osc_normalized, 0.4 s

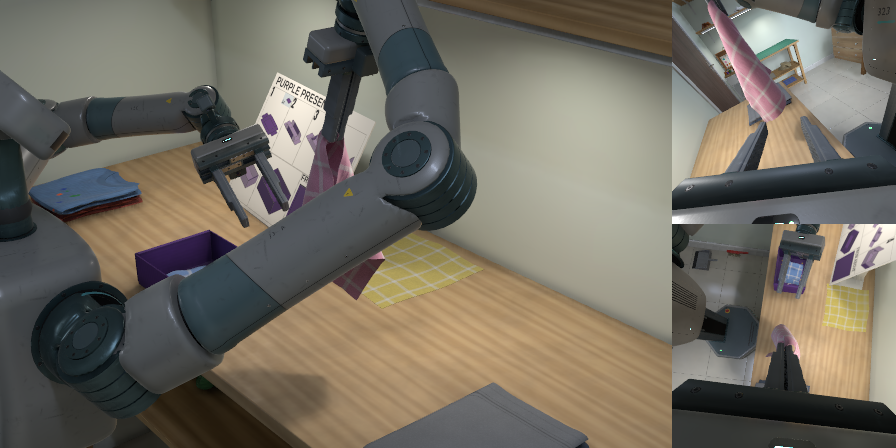R 512 -102 1232, -1 35 -94, 100 -1 -2, 2. L 510 97 1042, -16 -90 -42, -93 28 -23, 60. Base. Camera -381 -1306 1754, 54 73 -41, 79 -61 -3

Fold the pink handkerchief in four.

[0.000, 0.000, 0.000, 0.000, 0.000, 0.000, 1.00, 0.000, -0.023, -0.092, -0.064, 0.172, 0.190, 0.06, 0.000, 0.000, 0.000]
